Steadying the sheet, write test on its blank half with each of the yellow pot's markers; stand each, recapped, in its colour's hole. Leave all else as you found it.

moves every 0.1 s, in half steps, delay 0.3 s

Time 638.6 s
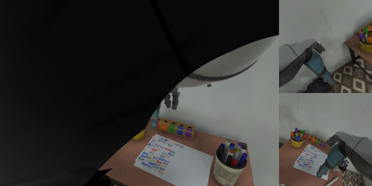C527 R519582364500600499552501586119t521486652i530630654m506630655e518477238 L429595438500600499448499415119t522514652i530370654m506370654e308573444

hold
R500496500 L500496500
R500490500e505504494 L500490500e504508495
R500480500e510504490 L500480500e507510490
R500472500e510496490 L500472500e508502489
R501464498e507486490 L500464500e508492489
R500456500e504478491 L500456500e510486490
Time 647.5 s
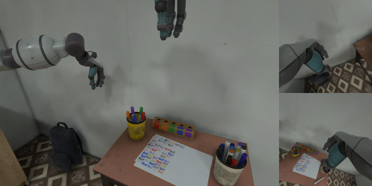C527 R520513363499600500553500585040t521528653i533588654m509588655e516413235 L436591452493599488468486406030t522467653i534417654m509416655e319544408

R521502489505508506500e508528473
R524504488505508506500e510536470
R527502488505508506500e509536469
R530504487507510508500e507536470
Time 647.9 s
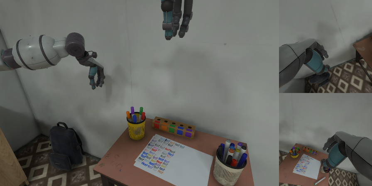C527 R524513362496600503556500583040t521528653i533588654m509588655e517418230 L436591452492599488468486406030t522467653i534417654m509416655e319544408

R531506486507510510500e510548467
R532504484507510510500e508548463
R533510480507512510500e506550462
R534514478507512510500e507558465
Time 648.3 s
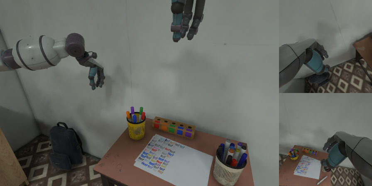C527 R529514360490599508562500579040t521528653i533588654m509588655e519426224 L436591452492599488468486406030t522467653i534417654m509416655e319544408

R536514479509512512500e506568462
R536516479507512513500e505568464
R533524477508514516500
R533524477509514514500
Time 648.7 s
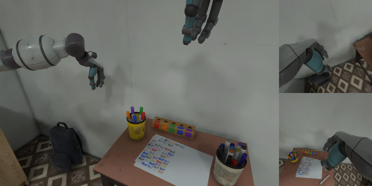C527 R536516356483597514568501573040t521528653i533588654m509588655e521437216 L436591452493599488468486406030t522467653i534417654m509416655e319544408

R531530476511512516500
R530532477509512517500
R528536476508512519500
R524538478508512519500
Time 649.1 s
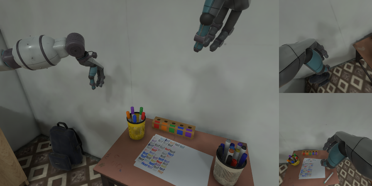C527 R543521352474594523575505566040t521528653i533588654m509588655e521452209 L436591452492599488468486406030t522467653i534417654m509416655e319544408

R523544480510512520500
R519546482511512518500
R516550482510512520500
R511554486510512523500e480592487
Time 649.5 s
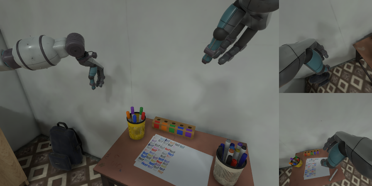C527 R548528347463587532579512560040t521528653i533588654m509588655e520470202 L436591452493599488468486406030t522467653i534417654m509416655e319544408

R508554489510510523500e476596492
R503558492510508523500e474600498
R501558496511508521500e472596501
R497566498509508522500e468598506
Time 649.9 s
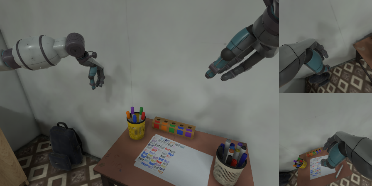C527 R551538344453578542582520554040t521528653i533588654m509588655e517491198 L436591452493599488468487406030t522467653i534417654m509416655e319544408

R494562501509508522500e466596512
R491558506509506522500e467590517
R486566509507504523500e465590523
R482564517506502522500e464590531
